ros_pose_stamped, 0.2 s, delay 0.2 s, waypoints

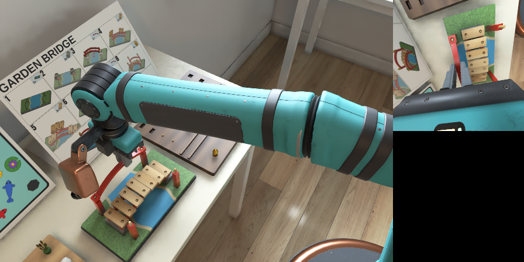R 745 -35 125, 0 -1 -100, -97 24 0, 11. Camera 427 311 786, 22 -58 -79, -93 -35 -1
pose: {position: {x: 0.7454, y: -0.0351, z: 0.1253}, orientation: {x: 0.617, y: -0.787, z: 0.004, w: 0.004}}
gripper: {position: 0.0113}

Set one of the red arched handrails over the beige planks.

pose: {position: {x: 0.7451, y: -0.0348, z: 0.1161}, orientation: {x: 0.617, y: -0.787, z: 0.002, w: 0.004}}
gripper: {position: 0.0000}
